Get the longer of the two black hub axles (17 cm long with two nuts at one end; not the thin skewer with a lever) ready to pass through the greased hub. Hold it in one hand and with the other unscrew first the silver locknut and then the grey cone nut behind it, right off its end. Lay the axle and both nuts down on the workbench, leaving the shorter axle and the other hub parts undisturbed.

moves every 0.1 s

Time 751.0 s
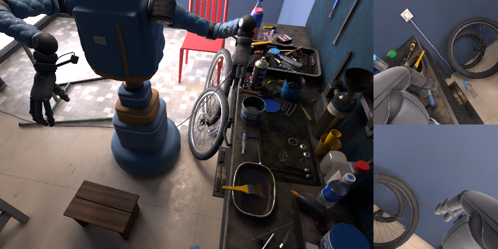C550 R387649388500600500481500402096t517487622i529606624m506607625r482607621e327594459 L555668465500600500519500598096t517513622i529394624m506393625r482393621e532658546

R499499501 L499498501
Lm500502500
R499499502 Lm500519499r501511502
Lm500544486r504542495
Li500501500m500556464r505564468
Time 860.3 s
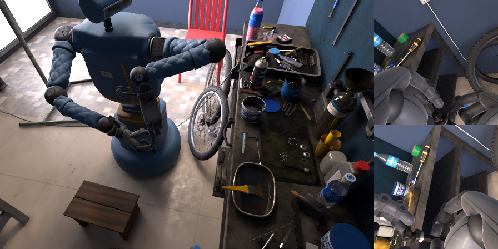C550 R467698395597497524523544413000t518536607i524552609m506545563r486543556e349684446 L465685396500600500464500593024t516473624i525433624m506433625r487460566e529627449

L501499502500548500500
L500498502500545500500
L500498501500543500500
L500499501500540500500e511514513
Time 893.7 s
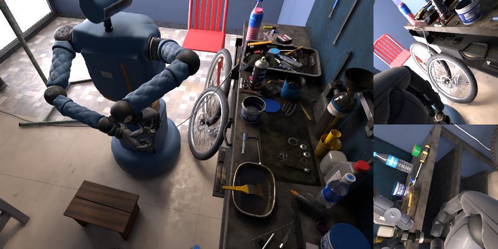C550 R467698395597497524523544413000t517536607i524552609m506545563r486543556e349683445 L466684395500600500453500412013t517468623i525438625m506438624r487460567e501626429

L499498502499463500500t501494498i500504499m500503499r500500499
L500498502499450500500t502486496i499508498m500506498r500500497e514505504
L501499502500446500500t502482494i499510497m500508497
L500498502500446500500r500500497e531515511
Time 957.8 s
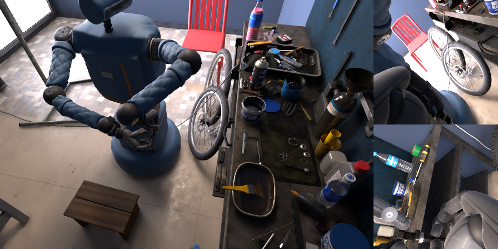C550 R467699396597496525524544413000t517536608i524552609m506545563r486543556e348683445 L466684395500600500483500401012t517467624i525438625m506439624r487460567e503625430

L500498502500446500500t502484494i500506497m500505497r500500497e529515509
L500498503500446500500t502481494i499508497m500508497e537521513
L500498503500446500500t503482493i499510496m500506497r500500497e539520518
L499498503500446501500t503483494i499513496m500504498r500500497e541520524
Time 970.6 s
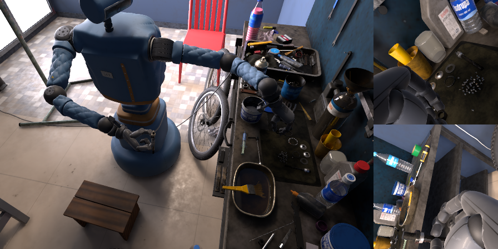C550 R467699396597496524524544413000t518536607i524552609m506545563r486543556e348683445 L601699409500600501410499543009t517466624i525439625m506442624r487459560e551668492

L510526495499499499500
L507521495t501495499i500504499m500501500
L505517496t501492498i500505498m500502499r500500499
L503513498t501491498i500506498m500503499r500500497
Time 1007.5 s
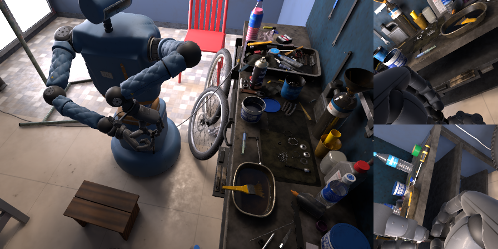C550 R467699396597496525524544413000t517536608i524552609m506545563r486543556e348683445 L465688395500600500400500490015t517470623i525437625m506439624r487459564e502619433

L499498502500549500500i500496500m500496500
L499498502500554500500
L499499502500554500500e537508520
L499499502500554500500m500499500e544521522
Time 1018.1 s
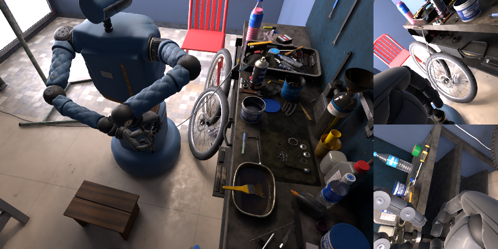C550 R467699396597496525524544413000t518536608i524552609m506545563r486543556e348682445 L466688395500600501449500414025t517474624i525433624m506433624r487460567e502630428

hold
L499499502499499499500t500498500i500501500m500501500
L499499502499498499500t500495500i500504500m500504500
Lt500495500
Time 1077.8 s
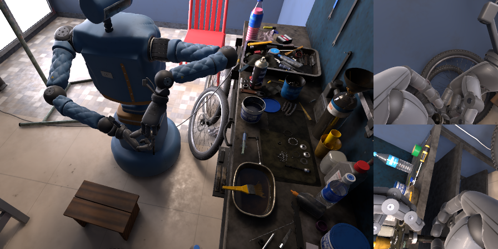C550 R467699396597496525524544413000t517536607i524552609m506545563r486543556e348683445 L465687396500600500548500588025t517474624i525433625m506433625r487459567e542642462

L501499501500537500500
L500498501500537499500
Rt507515494 L500498501500538500500e495505487
L500499501500540500500
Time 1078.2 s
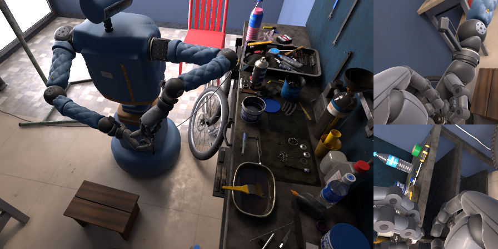C550 R467699396597496525524544413000t517536607i524552609m506545563r486543556e348683445 L465686396500600501588500548025t517474624i525433625m506433625r487459567e541645460

L500500501499542500500
L500498501499544500500
L500498501500548500500
L499499501500552500500
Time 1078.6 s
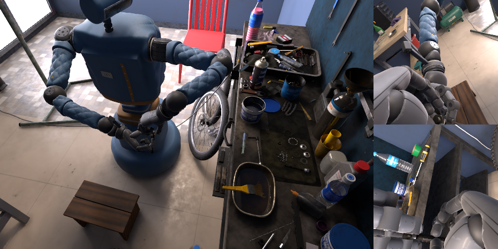C550 R467699396597496525524544413000t518536608i524552609m506545563r486543556e348683445 L466687396500600500600500492025t517474624i525433625m506433625r487459567e534644449

L499499501499554500500
L499498501499555500500e461494465
L499498501499555499500
L499499501499554499500
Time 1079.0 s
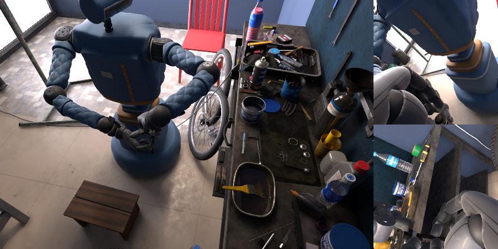C550 R467699396597496525524544413000t518536608i524552609m506545563r486543556e348683445 L466686396499600500553501415025t517474624i525433625m506433625r487459567e519642434

L499500500499554499500e462489478
L499499500499555499500e464473486
L499497501499555499500e465463494
L500497501499549499500e473468498
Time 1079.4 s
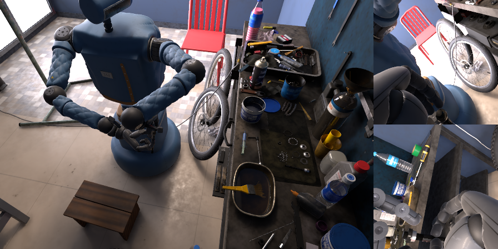C550 R467699396597496525524544413000t518536608i524552609m506545563r486543556e348683445 L465687395499600501484500401025t517474624i525433625m506433625r487459567e504632428

L500497501499529499500
L500499501
hold
hold
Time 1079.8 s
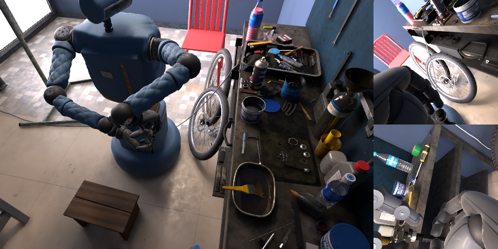C550 R467699396597496525524544413000t518536608i524552609m506545563r486543556e348683445 L466687395500600500450500414025t517474624i525433625m506433625r487459567e501628428

L499498502t500495500i500505500m500503500
Lt500493500i499507500m500505500
Lm500505500
Rt505515494 L499498502500496500500m500505500
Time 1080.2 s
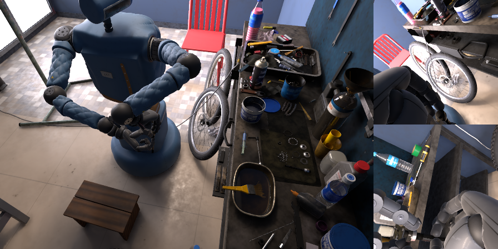C550 R467699396597496525524544413000t518536608i524552609m506545563r486543556e348683445 L466687395500600500451500413015t517468624i525438626m506437625r487459567e502628429

L499498502500476500500t500496499i500503499m500500499e502503500
L500499502500456500500t501493498i500505498m500501499r500500497
L501499501500448500500t501494498i500504498e516503507
L500498502500446500500t501493498i500506499m500502500
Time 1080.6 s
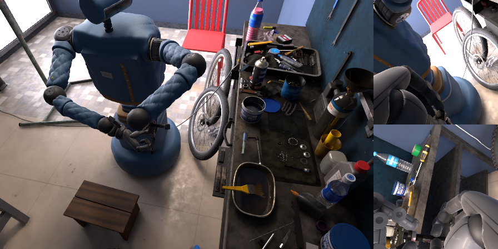C550 R467699396597496525524544413000t518536608i524552609m506545563r486543556e348683445 L466687395500600500503500400012t516467624i525439625m506438624r487459565e507629431

L499497503500446500500t501492498i499506499m500503500r500500497e534514515
L500498503500446500500t502490497i499507498m500503499r500500497e539519519
L500499503500446500500
L499498503500446500500t503493498i500505498m500500499r500500497e539516529
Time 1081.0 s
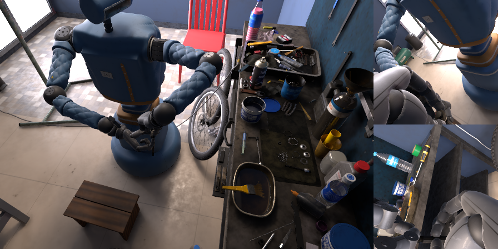C550 R467699396597496525524544413000t517536607i524552609m506545563r486543556e348683445 L466687396500600500582500443009t515466623i525439625m506442623r487459561e523635440

L499498503500446500500t503495499i500504499m500499501
L499498502499447500500m500498501r500499498
L498498502499452500500t503494499i500505499m500499501
L498498503499456500500e518504526
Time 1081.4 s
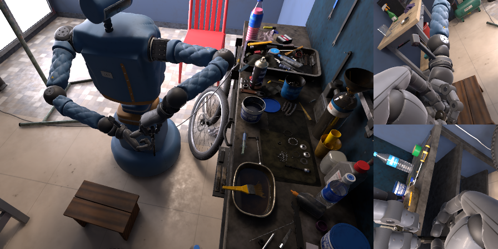C550 R467699396597496525524544413000t517536607i524552609m506545563r486543556e348683445 L466686396500600500600500509011t516467624i525439625m506440624r487459559e537640454

L498498502499459500500t502495499i500504499
L498498502500462500500t502496499m500499500r500500501
L498499502500464500500i500503499r500500502
L498499502499464500500t502497499r500501503e503504504
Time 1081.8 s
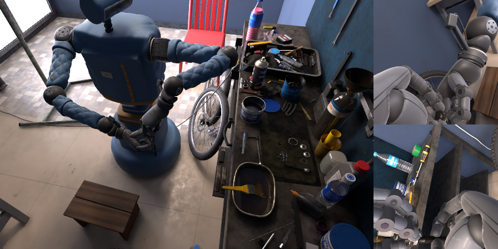C550 R466699396597496525524544413000t516537607i524552609m506545563r486543556e348683445 L465686396499600501573500569012t516468624i525439625m506439624r487458560e542642462

L498498502499464499500m500499500r500501503
L498498502499463499500t501496499e495499491
L498498501499462499500t501493499i500504499m500501500
L499499501500459499500t502492498i500505499r500499499
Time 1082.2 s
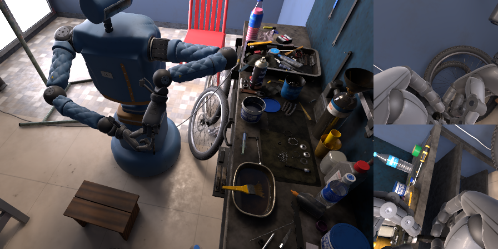C550 R467699396597496524524544413000t517536607i524552609m506545563r486543556e348683445 L465687396499600501523500597010t517466624i525440625m506439624r487459563e541641460

L499498500500456499500m500502499r500500497
L498498500500453499500m500502499
L498498500500450498500t501497499i500502499m500501499r500500498
L499498500500448498500t500498500m500501500r500499500
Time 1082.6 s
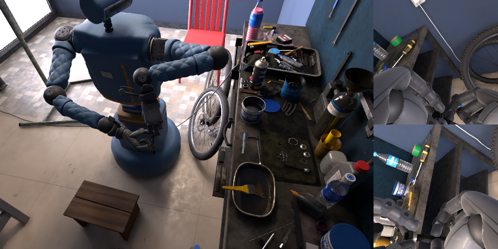C550 R467699396597496525524544413000t517536607i524552609m506545563r486543556e348683445 L465687396499600501461498592010t517466623i525440625m506439624r487459560e529632447

L499498500499447498500r500500501
L499498501500446499500t500496499i500503499m500502499e455479473
L499498501500446499500m500502499r500500501e453472481
L499497501500446498500t501497499i500502499m500501499e455474486
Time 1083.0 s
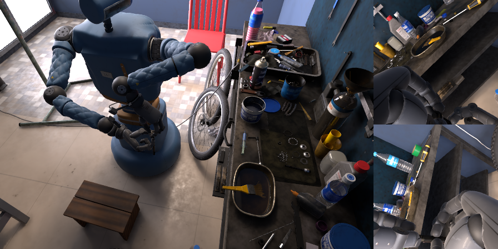C550 R467699396597496525524544413000t517536607i524552609m506545563r486543556e348683445 L465687396499600500403499524010t517466623i525440625m506438624r487459561e511623436

L500498501500448499500t501498500m500502500r500500501e462485488
L500498501500467499500t501497499
L499498501500488499500t500496499i500504499m500503499
L499498502r500500499
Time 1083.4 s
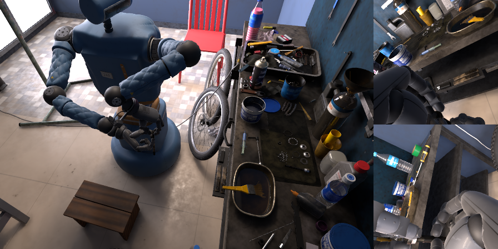C550 R467699396597496525524544413000t517536607i524552609m506545563r486543556e348683445 L465686395500600500401500483010t517466623i525440624m506439624r487459561e501619433

L499498502t500497499
Li500503499m500502499
Lt500499500i500501500m500501500
Lt500501500i500499500m500499500r500500501
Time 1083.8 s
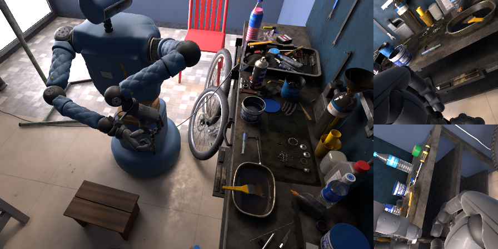C550 R467699396597496525524544413000t517536607i524552609m506545563r486543556e348683445 L465686395500600500401500484011t517466624i525440625m506439624r487459560e501619433

Li500498500m500498500
Lt500502500i500498500m500498500
Lt500503500i500498500m500497500
Lt500506500i500495500m500495500r500500501
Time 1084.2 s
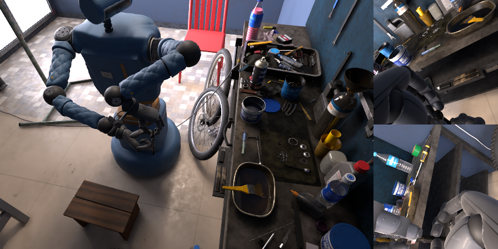C550 R467699396597496525524544413000t517536607i524552609m506545563r486543556e348683445 L465686395500600500401500484016t517469624i525437625m506436624r487459561e501619433

Li501495499m500496500r500501503
Lt500504500m500498500r500501504
Li500499500
Lr500500502
hold
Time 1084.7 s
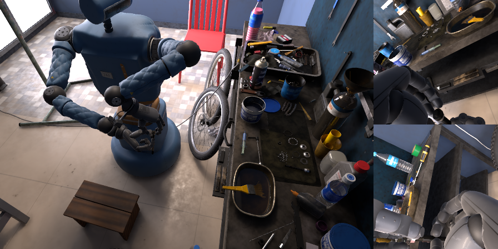C550 R467699396597496525524544413000t518536607i524552609m506545563r486543556e348683445 L465686395500600500401500484024t517473623i525432624m506433624r487460565e501619433

L499498501500503500500r500500501
L499498501500519500500
L499498502500539500500e517497510
L499498503500548500500
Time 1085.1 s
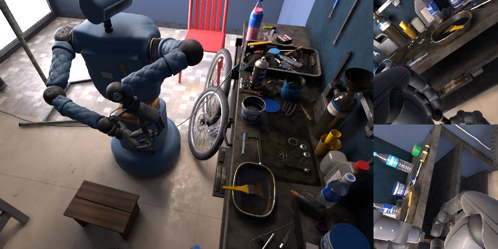C550 R467699396597496525524544413000t518536607i524552609m506545563r486543556e348683445 L465686395500600500401500514024t517473623i525433625m506433624r487460566e505618436

L499498502500550500500
L499499501500550501500e537509520
L499499502500550501500e542522521
L499498503499550500500
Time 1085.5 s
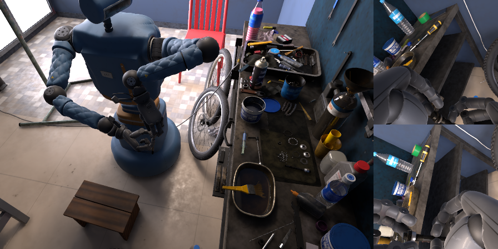C550 R467699396597496525524544413000t518536607i524552609m506545563r486543556e348683445 L465686396499600501439499579024t517473623i525433625m506433624r487460566e521623444

L500499502499550500500
L500498502500549500500
L500498502500547500500
L500499502500543500500
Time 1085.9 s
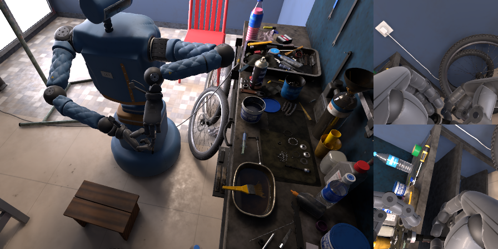C550 R467699396597496525524544413000t518536607i524552609m506545563r486543556e348683445 L465686396500600500509500600024t517473623i525433625m506433624r487460566e538637457

L500499502500540500500e514516517
L500498501500539500500
L500498501499538500500
L500499501499538500500
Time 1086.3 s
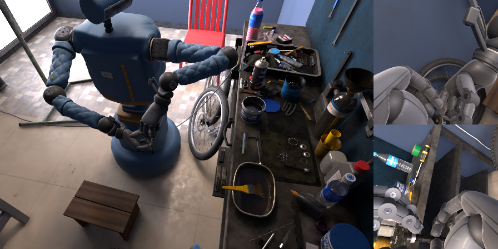C550 R467699396597496525524544413000t518536607i524552609m506545563r486543556e348683445 L465686396500600500564500577024t517473623i525433625m506433624r487460566e542643462

L501499501500538500500e497506491
L500498501500539499500e494508483
L500499502500541499500e489508478
Re501503502 L500499502500544500500
